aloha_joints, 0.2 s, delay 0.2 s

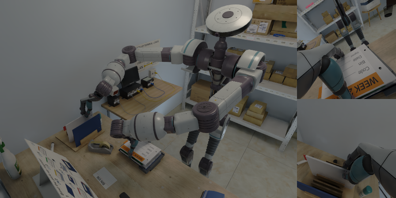R joints 85 70 -88 99 42 -82 127, 703 -574 153, 32 3 -95, 11 -99 0, 0, tips 21 47 153, 33 67 155, 10 68 154. L joints 89 -1 -102 56 -61 98 60, 608 -145 61, -4 6 -100, 100 3 -4, 119, tips 22 26 145, 30 -138 149, 6 -137 150. Torso joints 559. Base. Camera 1176 430 916, -63 -57 -52, -67 74 1
[1.546, -0.018, -1.776, 0.980, -1.058, 1.707, 1.039, 1.00, 0.022, 0.026, 0.145, 0.030, -0.138, 0.149, 0.006, -0.137, 0.150, 1.478, 1.222, -1.539, 1.723, 0.726, -1.424, 2.208, 0.00, 0.021, 0.047, 0.153, 0.033, 0.067, 0.155, 0.010, 0.068, 0.154, 0.559, 0.000, 0.000, 0.000]

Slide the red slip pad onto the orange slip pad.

[1.543, -0.013, -1.773, 0.982, -1.057, 1.698, 1.040, 1.00, 0.020, 0.019, 0.147, 0.029, -0.122, 0.154, 0.006, -0.132, 0.151, 1.479, 1.222, -1.539, 1.722, 0.728, -1.423, 2.205, 0.00, 0.025, 0.076, 0.141, 0.030, 0.052, 0.148, 0.008, 0.056, 0.147, 0.559, 0.000, 0.000, 0.000]
